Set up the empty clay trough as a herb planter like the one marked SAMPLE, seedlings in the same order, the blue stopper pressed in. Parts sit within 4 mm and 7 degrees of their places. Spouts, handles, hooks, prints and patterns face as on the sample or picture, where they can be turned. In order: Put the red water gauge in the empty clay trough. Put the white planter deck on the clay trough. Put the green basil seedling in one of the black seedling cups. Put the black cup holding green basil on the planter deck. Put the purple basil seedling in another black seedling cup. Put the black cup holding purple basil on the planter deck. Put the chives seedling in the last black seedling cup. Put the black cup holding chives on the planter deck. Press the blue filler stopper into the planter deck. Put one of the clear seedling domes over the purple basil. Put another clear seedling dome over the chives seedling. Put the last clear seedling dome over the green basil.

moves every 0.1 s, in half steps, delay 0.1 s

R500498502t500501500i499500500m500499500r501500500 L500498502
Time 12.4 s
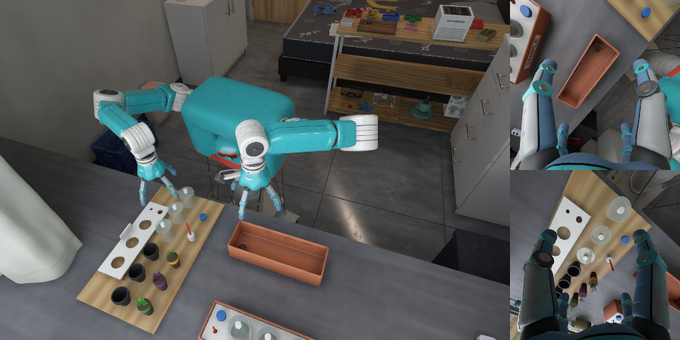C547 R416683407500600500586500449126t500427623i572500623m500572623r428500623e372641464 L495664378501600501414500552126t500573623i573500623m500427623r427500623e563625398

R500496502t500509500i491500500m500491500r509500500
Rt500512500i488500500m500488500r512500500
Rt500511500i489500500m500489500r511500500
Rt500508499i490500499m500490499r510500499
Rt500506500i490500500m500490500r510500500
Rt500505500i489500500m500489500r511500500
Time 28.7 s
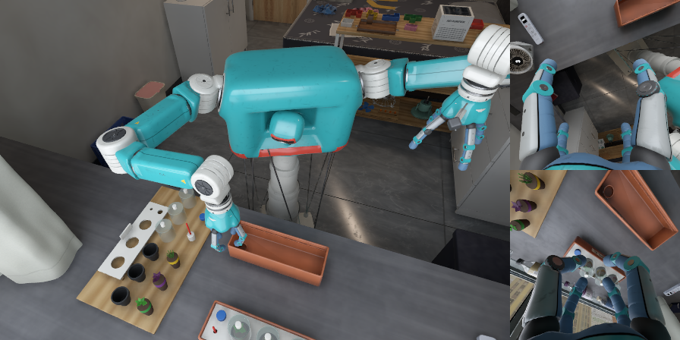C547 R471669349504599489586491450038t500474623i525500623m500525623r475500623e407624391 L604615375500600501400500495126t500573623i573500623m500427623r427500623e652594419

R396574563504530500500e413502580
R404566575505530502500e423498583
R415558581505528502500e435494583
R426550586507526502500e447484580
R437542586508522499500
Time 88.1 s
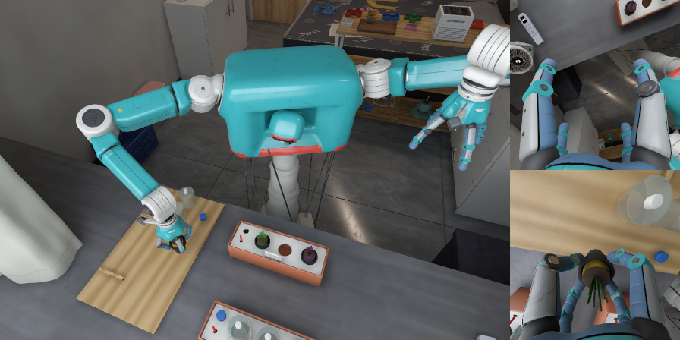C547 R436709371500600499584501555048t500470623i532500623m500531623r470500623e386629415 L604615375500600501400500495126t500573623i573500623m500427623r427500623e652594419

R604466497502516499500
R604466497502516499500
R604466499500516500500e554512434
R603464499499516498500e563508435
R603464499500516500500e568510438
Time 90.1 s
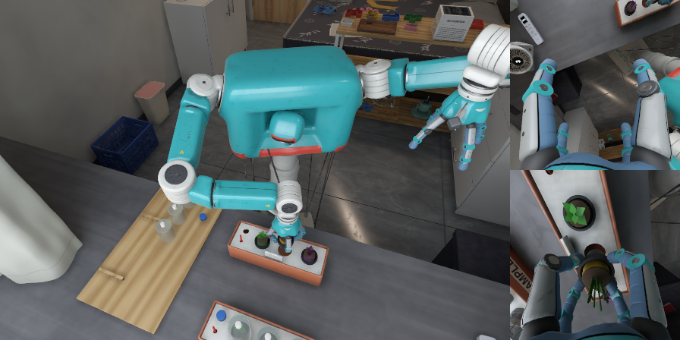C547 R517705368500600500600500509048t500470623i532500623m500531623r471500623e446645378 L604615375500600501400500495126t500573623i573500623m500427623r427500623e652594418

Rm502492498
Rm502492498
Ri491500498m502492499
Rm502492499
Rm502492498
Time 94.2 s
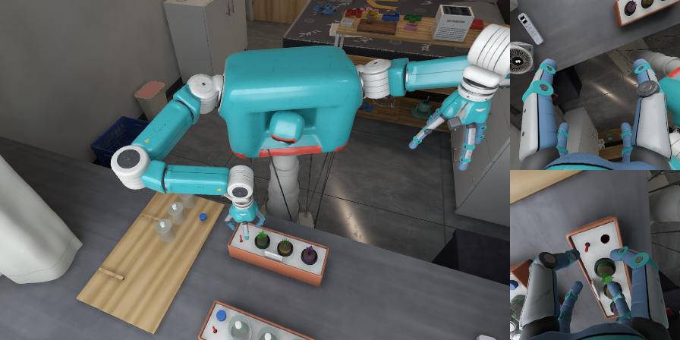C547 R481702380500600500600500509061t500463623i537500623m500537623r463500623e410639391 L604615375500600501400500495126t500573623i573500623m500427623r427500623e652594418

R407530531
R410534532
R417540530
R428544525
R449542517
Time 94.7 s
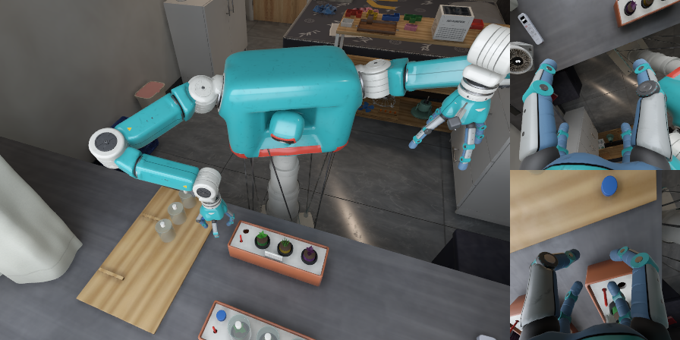C547 R457713388500600500600500509061t500463623i537500623m500537623r463500623e391638408 L604615375500600501400500495126t500573623i573500623m500427623r427500623e652594418

R472534511
R489520504
hold
hold
R501496502
hold
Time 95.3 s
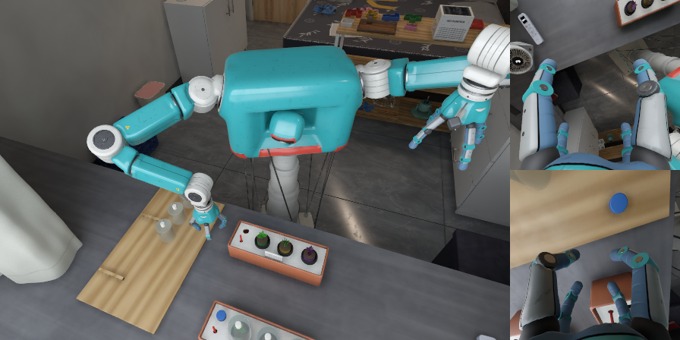C547 R454718389500600500600500509061t500463623i537500623m500537623r463500623e390639411 L604615375500600501400500495126t500573623i573500623m500427623r427500623e652594418

B499500498
B496500488
B490500470
R498498505 L498496505 B485500454
B483499447
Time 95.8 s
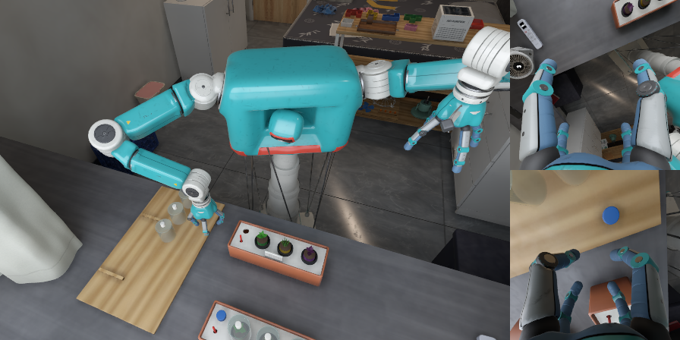C547 R449718398499600500600501502061t500463623i537500623m500537623r463500623e387639425 L598615374500600501400500502126t500573623i573500623m500427623r427500623e649594413

B484497449
L500500496 B489496457
B495495472
hold
R501498497 L503498501
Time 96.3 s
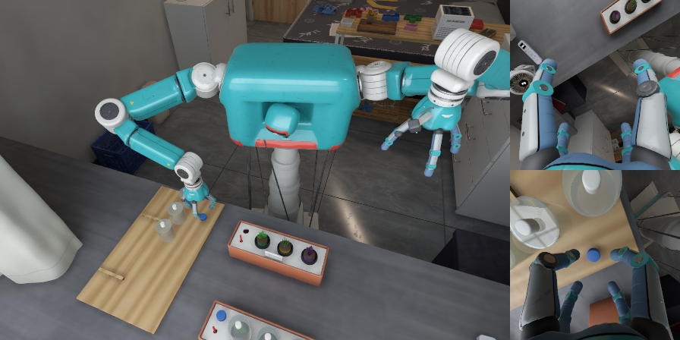C547 R442718411500600500600500491061t500463623i537500623m500537623r463500623e383639445 L588615370500600501401500513126t500573623i573500623m500427623r427500623e642594405

R501496502 L503496505
hold
hold
hold
hold
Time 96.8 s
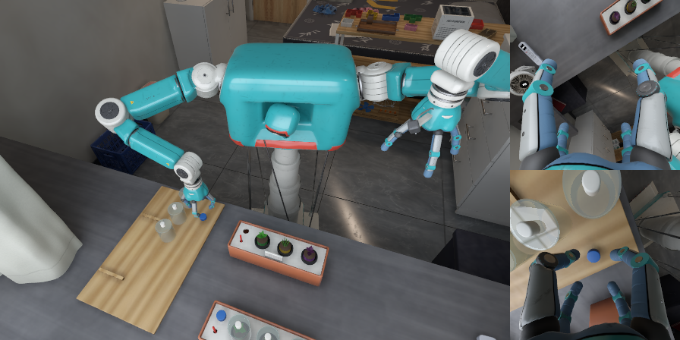C547 R442718411500600500600500490061t500463623i537500623m500537623r463500623e383639445 L588615370500600501401500513126t500573623i573500623m500427623r427500623e642594404

hold
R499528498t500504500i497500500m500497500r503500500 B500500500
R500558493t500506500i495500500m500495500r505500500
R500564496r505500500
R501554502t500506500i495500500m500495500r505500500
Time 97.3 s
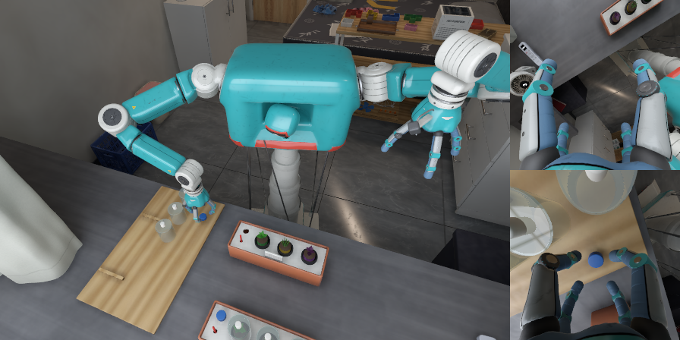C547 R442728410500600500600500490052t500468623i533500623m500533623r467500623e385645444 L588615370500600501401500513126t500573623i573500623m500427623r427500623e642594404

R500530504t500506500i495500500m500495500r505500500
Rt500506500i495500500m500495500r505500500
Rt500506500i495500500m500495500r505500500
Rt500506500i495500500m500495500r505500500
Rt500506500i495500500m500495500r505500500
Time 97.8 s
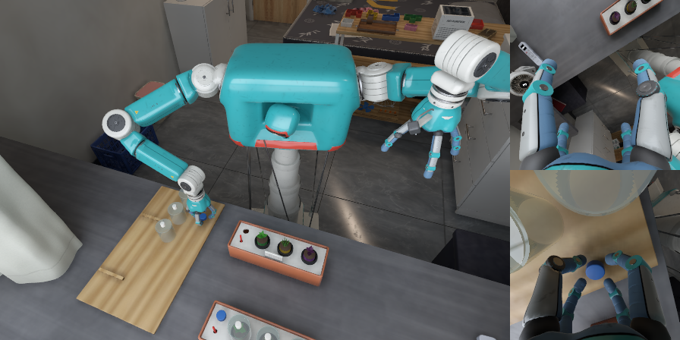C547 R442732410500600500600500490037t500476623i527500623m500527623r473500623e386648444 L588615370500600501401500513126t500573623i573500623m500427623r427500623e642594404

Rt500506500i495500500m500495500r505500500
Rt500506500i495500500m500495500r505500500
Rt500506500i495500500m500495500r505500500
Rt500506500i495500500m500495500r505500500
Ri495500500m500497500r505500500
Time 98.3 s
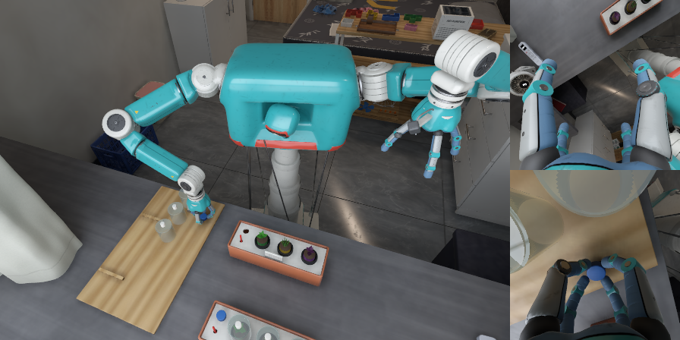C547 R442732410500600500600500490024t500484624i520500623m500522624r480500623e386648444 L588615370500600501401500513126t500573623i573500623m500427623r427500623e642594404

R502496499t500500499i495500500m500500499r505500500
R510482494i495500500m500500499r506500500
R523466488500498500500t500515492i482500490m500479490r519500490
R546452476500490500500t500528482i466500474m500463475r534500474
R566446462500482500500t500534473i457500458m500455460r542500457
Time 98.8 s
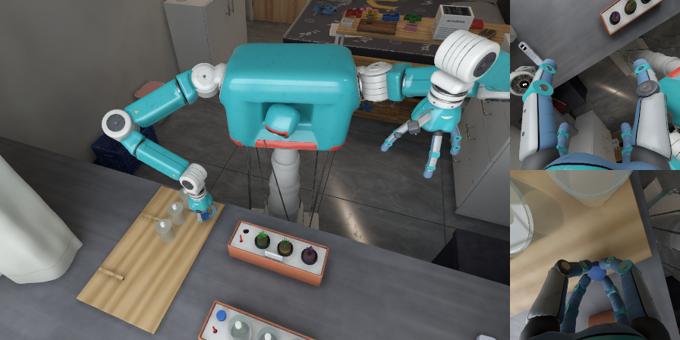C547 R447726407500600500600500494020t500487623i517500623m500520623r484500623e388647439 L588615370500600501401500513126t500573623i573500623m500427623r427500623e642594404

R576448456500474500500i459500460r541500459
R582450454500466500500
R584452453500464500500t500530475r540500461
R584456453500464500500i460500461
R584464453499464498500
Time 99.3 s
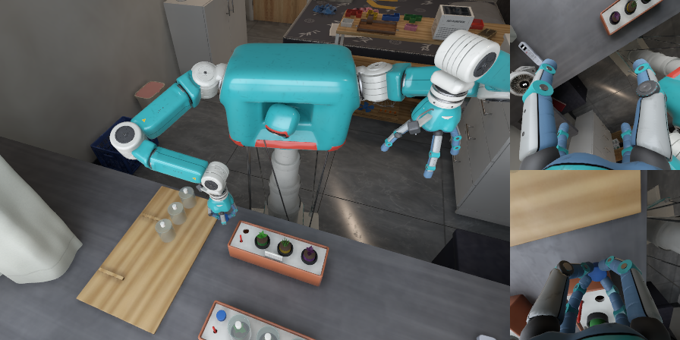C547 R470713395499600500597501524019t500488622i516500622m500521623r485500622e403646419 L588615370500600501401500513126t500573623i573500623m500427623r427500623e642594404

R581472455499466498500
R562492467500470500500
R540510478500476500500
R518514491499488498500
R503510498
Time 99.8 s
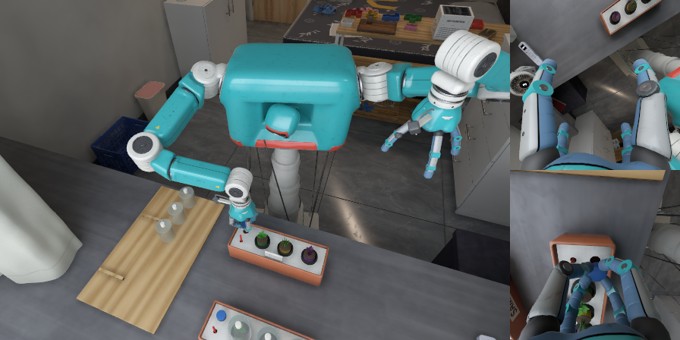C547 R484712386500600500589500546019t500488622i516500622m500521623r485500622e416647410 L588615370500600501401500513126t500573623i573500623m500427623r427500623e642594404

R501506502i460501462r540501461
R501502502500500500500
hold
Ri460501462r540501462
Ri460501462r540501462
Ri460501462m500455460r540501462
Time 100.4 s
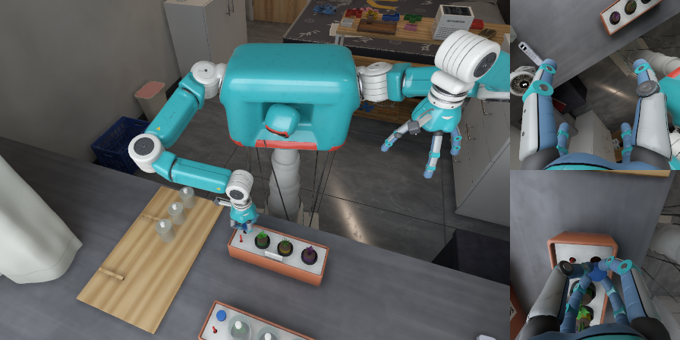C547 R484713386500600500589500546019t500488622i516500622m500521623r485500622e416648410 L588615370500600501401500513126t500573623i573500623m500427623r427500623e642594404

Ri460501462r540501462
Ri460502462r540502461
Ri460502462r540502461
Ri460502462r540502462
Ri460502462m500455459r540502462
R497502499i460502462r540502462
R496508498i460502462r540502462
R497514499i460502462r540502462
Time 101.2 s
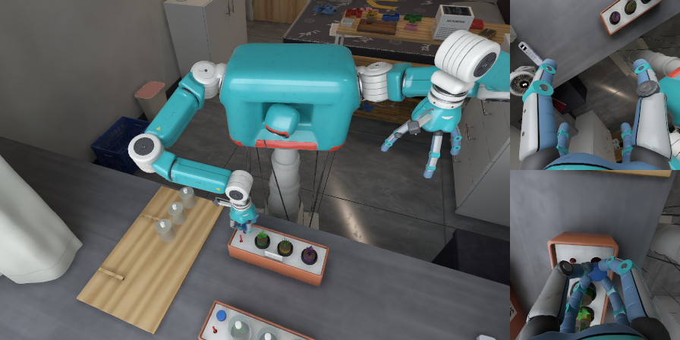C547 R483714386500600500589500546019t500488622i516500622m500521623r485500622e416648410 L588615370500600501401500513126t500573623i573500623m500427623r427500623e642594404

R499518503i460502462r540502462e504504500
R499518503i460502462r540502462
R500516500i460502463r540502463
Ri460502463r540502463
Ri460503463r540503463
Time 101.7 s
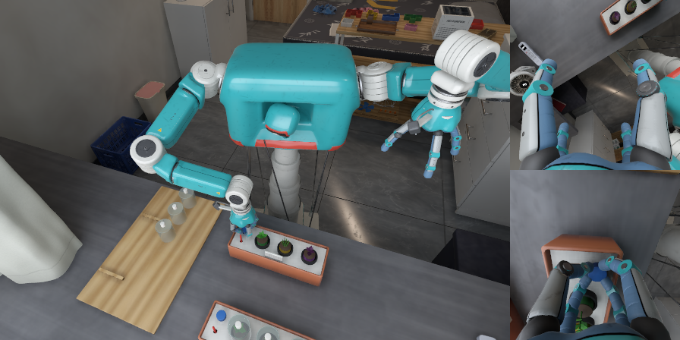C547 R483718386500600500589500546019t500488622i516500622m500521623r485500622e417649410 L588615370500600501401500513126t500573623i573500623m500427623r427500623e642594404

Ri460503463r540503463
Rt500530476i460503463r540503463
R499502503i460503463r540503463
R499508503i460503463r540503463
R499512503i460503463m500455458r540503463
R499516503i460503463r540503463
R498522501i460503463r540503463
R498524501t500531474i460500461m500456461r540500461
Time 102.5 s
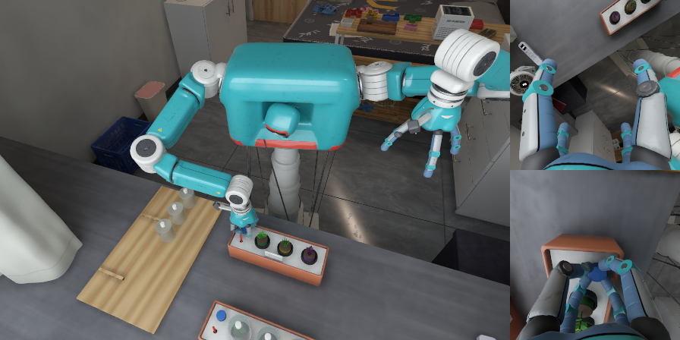C547 R483719386501600499589500547019t500489622i516500622m500521622r485500622e417650410 L588615371500600501401500513126t500573623i573500623m500427623r427500623e642594404

R500524500
R500526500
R499524503
R499516503
R501508502
R501502502
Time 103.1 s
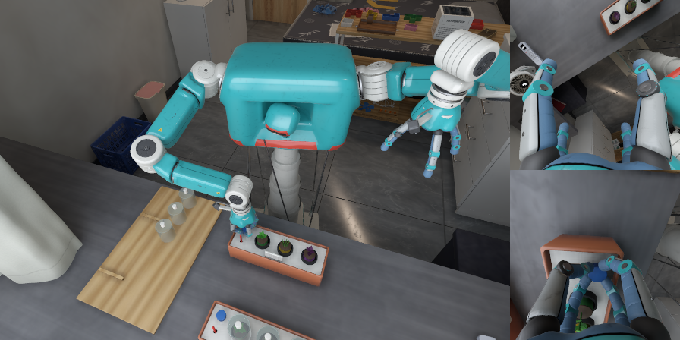C547 R483719386500600500589500546019t500489622i516500622m500521622r485500622e417650410 L588615371500600501401500513126t500573623i573500623m500427623r427500623e642594404

R501496502
R501494502
R500492500
hold
hold
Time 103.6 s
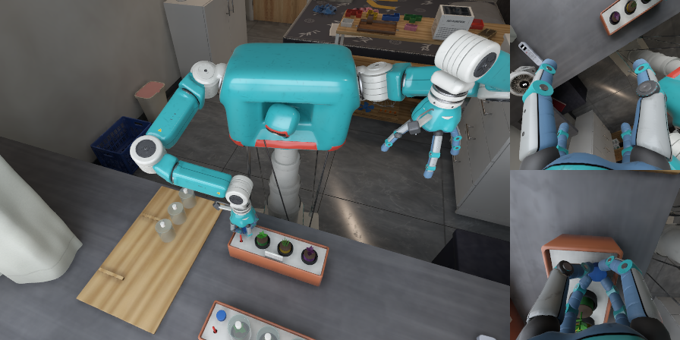C547 R483718386500600500589500546019t500489622i516500622m500521623r485500622e417649410 L588615370500600501401500513126t500573623i573500623m500427623r427500623e642594404

hold
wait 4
R499502503
R499506503
hold
hold
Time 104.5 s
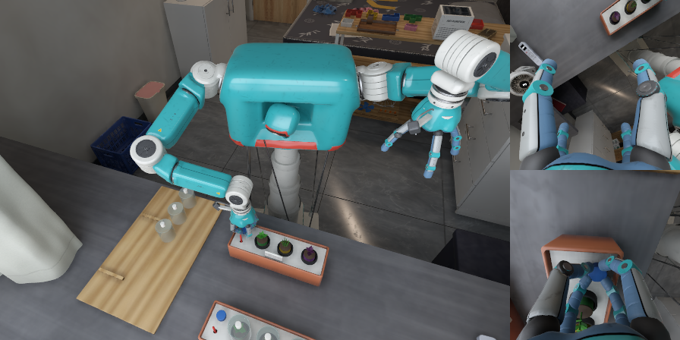C547 R483719386500600500589500546019t500489622i516500622m500521622r485500622e417650410 L588615370500600501401500513126t500573623i573500623m500427623r427500623e642594404

hold
R501502502t500517490i475500485m500472485r525500485
R501504502t500499500i499500500m500499500r501500500
Rt500499500i501500500m500501500r499500500
Rt500498500i502500500m500502500r498500500
Rt500497499i502500499m500503499r497500499
Rt500490500i507500500m500507500r492500500
R499498503t500478500i518500500m500517500r482500500
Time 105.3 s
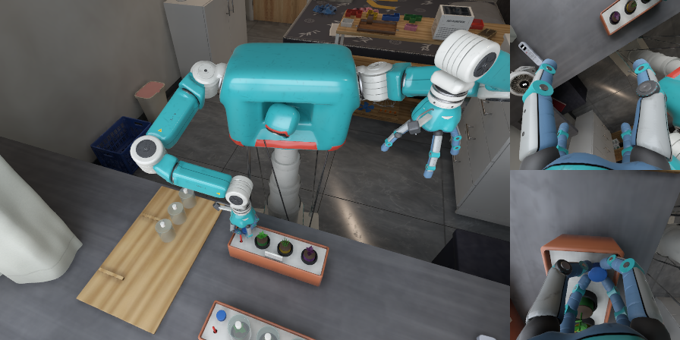C547 R483719386500600500589500546026t500485622i520500622m500524623r481500622e417650410 L588615370500600501401500513126t500573623i573500623m500427623r427500623e642594404

R499492503t500474501i526500500m500529499r475500500
R501474502t500477501i522500500m500531498r476500500
R495454503i518500500m500525498r485500500
R473440505m500515499r493500500
R448440506i503500500m500497501
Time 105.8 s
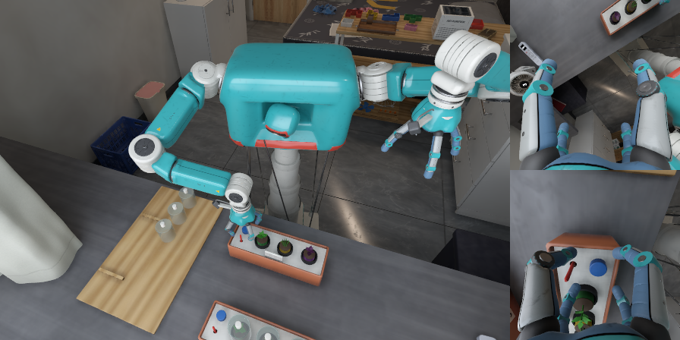C547 R482713386500600500589500546086t500455623i545500623m500555622r455500623e414645411 L588615370500600501401500513126t500573623i573500623m500427623r427500623e642594404

R421462509m500490502
R400490512
R391504513
R391504513
R392504512m500498500
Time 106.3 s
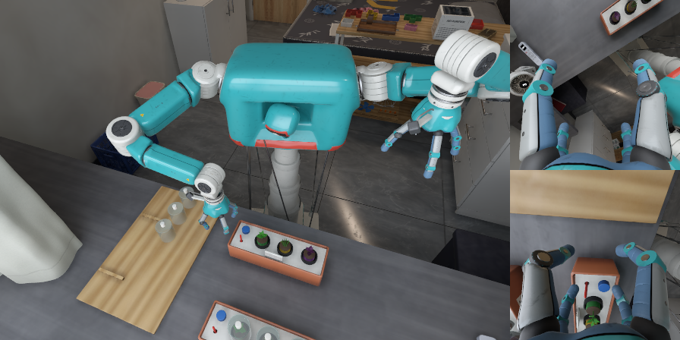C547 R458707388500600500589500546080t500454623i546500623m500547623r454500623e395638426 L588615370500600501401500513126t500573623i573500623m500427623r427500623e642594404

R391504513
R390504511
R390504511
R394504511
R400504512
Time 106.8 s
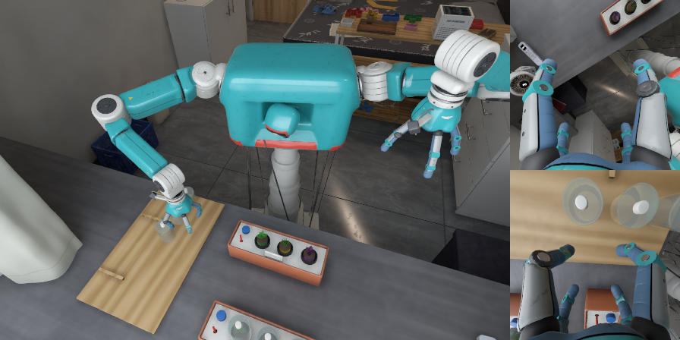C547 R428709391500600500589500547079t500454623i546500623m500546623r454500623e383631445 L588615370500600501401500513126t500573623i573500623m500427623r427500623e642594404

R416504509
R440504506
R470506504e496490509
R492506502
R500504500
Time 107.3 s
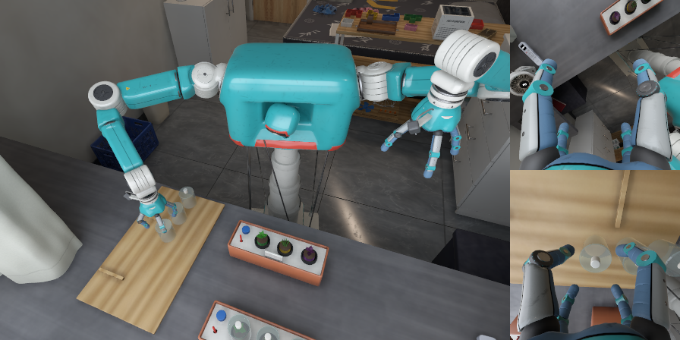C547 R411711393500600500588500547079t500454623i546500623m500546623r454500623e380628451 L588615370500600501401500513126t500573623i573500623m500427623r427500623e642594404

R501502502
R501500502
hold
hold
hold
hold
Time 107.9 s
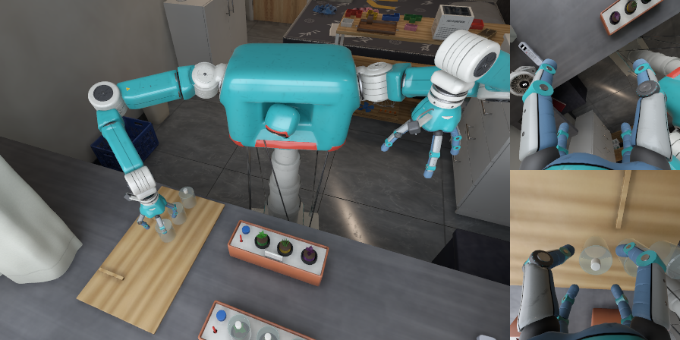C547 R411712393500600500589500547079t500454623i546500623m500546623r454500623e380628451 L588615370500600501401500513126t500573623i573500623m500427623r427500623e642594404

R502520503t500505500i495500500m500495500r505500500
R500542504
R499550503t500505500i495500500m500495500r505500500
R501544502t500505500i495500500m500495500r505500500
R501526502t500505500i495500500m500495500r505500500
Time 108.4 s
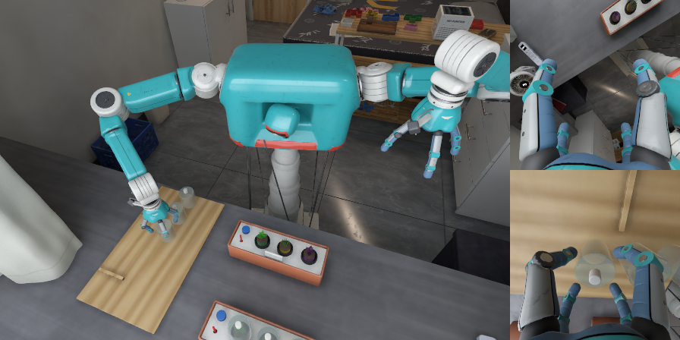C547 R411722393500600500589500546068t500459623i541500623m500541623r459500623e381634449 L588615370500600501401500513126t500573623i573500623m500427623r427500623e642594404

Rt500505500i495500500m500495500r505500500
Rt500505500i495500500m500495500r505500500
Rt500505500i495500500m500495500r505500500
Rt500505500i496500500m500495500r505500500
R501494502t500501500i496500500m500499500r505500500
R503474501t500503499m500496499r503500499
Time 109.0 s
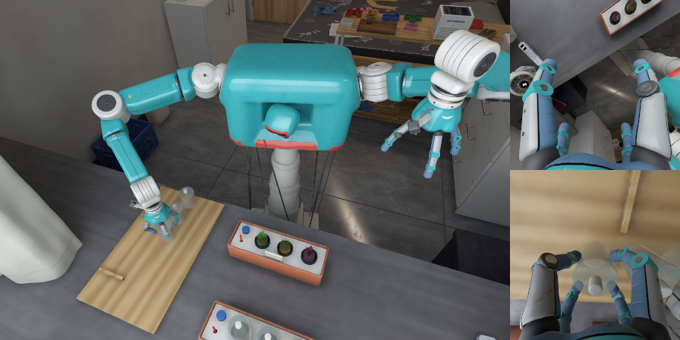C547 R411723393500600500589500547056t500466624i535500623m500535624r465500623e381634449 L588615370500600501401500513126t500573623i573500623m500427623r427500623e642594404

R508452498t500506498i493500499m500492498r507500498
R528430492
R551420488
R571426482t500505499m500492498
R588440479
